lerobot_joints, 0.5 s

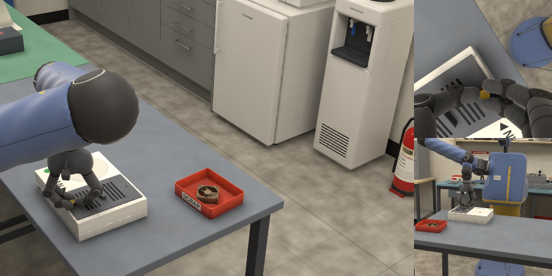R joints 125 45 -121 136 -70 14 35, 547 -219 68, 0 0 -100, -78 62 0, 2, tips 0 -16 158, 15 8 159, -15 9 160. Torso joints 628. Camera 14 -1387 1020, 55 66 -51, 79 -62 5
{"j1.pos": 125.3, "j2.pos": 44.6, "j3.pos": -120.7, "j4.pos": 135.6, "j5.pos": -69.6, "j6.pos": 13.8, "j7.pos": 35.4, "grip.pos": 1, "thumb_x.pos": 0.0, "thumb_y.pos": -15.6, "thumb_z.pos": 158.1, "index_x.pos": 15.2, "index_y.pos": 8.1, "index_z.pos": 159.5, "middle_x.pos": -15.2, "middle_y.pos": 8.9, "middle_z.pos": 159.8, "t1.pos": 628.2}

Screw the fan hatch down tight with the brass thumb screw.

{"j1.pos": 124.6, "j2.pos": 45.0, "j3.pos": -119.6, "j4.pos": 135.9, "j5.pos": -70.4, "j6.pos": 13.4, "j7.pos": 90.3, "grip.pos": 0, "thumb_x.pos": 0.0, "thumb_y.pos": -3.4, "thumb_z.pos": 151.4, "index_x.pos": 15.2, "index_y.pos": -0.3, "index_z.pos": 154.8, "middle_x.pos": -15.2, "middle_y.pos": -1.3, "middle_z.pos": 154.2, "t1.pos": 628.7}
